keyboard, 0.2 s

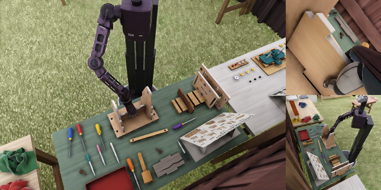R -55 1217 533, -3 100 -4, 62 -1 -79, 6, tips 14 27 104, 18 46 106, 4 44 105, -10 41 102, -22 40 91. Base. Camera 1300, 1 87 50, 100 -1 0

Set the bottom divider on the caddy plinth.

> a1 f4 w1 x6 ring -1 1 0 little -1 0 0
